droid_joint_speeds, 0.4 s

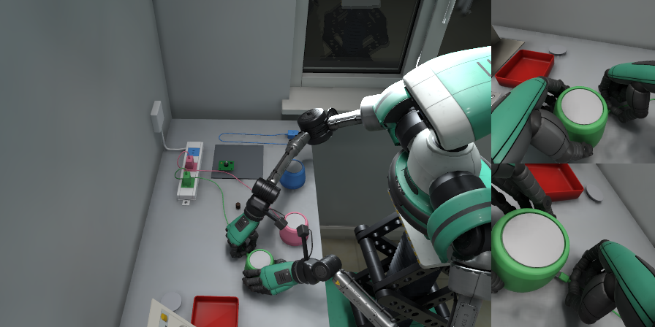R joints 60 29 -68 95 45 -67 38, 520 -10 854, -12 2 -99, 90 42 -10, 0, tips 16 40 107, 19 52 108, 6 45 63, -10 43 56, -22 42 50. L joints 22 44 -42 124 14 -56 93, 479 65 886, 22 -62 -76, -94 -33 0, 77, tips 16 -4 124, 22 -96 125, 5 -97 125, -11 -91 122, -28 -90 109. Torso joints 271. Base. Camera 574 716 1962, -6 -70 -71, -100 9 -1

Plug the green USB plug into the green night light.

[0.01, -0.03, 0.00, 0.01, -0.01, -0.03, 0.02, 1.00, 0.002, 0.015, -0.014, 0.002, -0.013, -0.014, 0.000, 0.000, 0.000, 0.000, 0.000, 0.000, 0.000, 0.000, 0.000, 0.01, -0.02, -0.01, -0.01, 0.00, -0.01, 0.00, 0.35, 0.000, 0.000, 0.000, 0.000, 0.000, 0.000, 0.000, 0.000, 0.000, 0.000, 0.000, 0.000, 0.000, 0.000, 0.000, 0.000, 0.000, 0.000, 0.000]
